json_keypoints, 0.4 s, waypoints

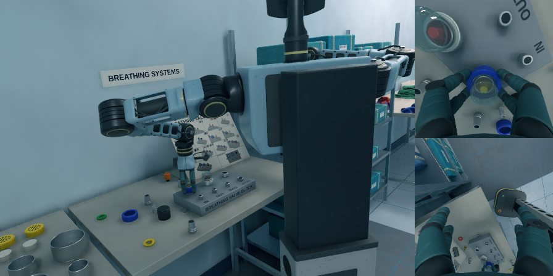R 434 -241 295, 0 0 -100, -99 -13 0, 112, tips 19 -66 131, 19 66 131, -19 66 131, -19 -66 131. L 329 318 65, 0 0 -100, -100 8 0, 43, tips 19 29 131, 19 -30 131, -19 -29 131, -19 29 131. Base. Camera -715 357 525, 96 -12 -25, -15 -99 -9
{"right": {"points": [434.1, -241.0, 414.8, 499.3, -232.7, 294.7, 368.7, -249.5, 294.8], "thumb": [18.6, -65.9, 131.1], "index": [18.6, 65.7, 131.2], "middle": [-18.6, 65.7, 131.2], "ring": [-18.6, -65.7, 131.2]}, "left": {"points": [328.5, 317.5, 185.2, 297.5, 320.1, 65.2, 360.0, 315.3, 65.3], "thumb": [19.0, 29.3, 130.9], "index": [18.6, -29.6, 131.1], "middle": [-18.6, -28.7, 131.1], "ring": [-18.6, 29.3, 131.3]}, "base": [0.0, 0.0, 0.000]}

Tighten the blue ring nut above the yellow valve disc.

{"right": {"points": [433.9, -241.3, 414.7, 499.2, -233.0, 294.8, 368.6, -249.8, 294.7]}, "left": {"points": [328.7, 317.3, 185.7, 298.6, 327.2, 65.7, 359.3, 307.7, 65.7], "thumb": [19.4, 30.8, 130.9], "index": [18.6, -31.1, 131.1], "middle": [-18.6, -30.0, 130.9], "ring": [-18.6, 31.2, 131.3]}, "base": [-0.1, -0.1, 0.000]}
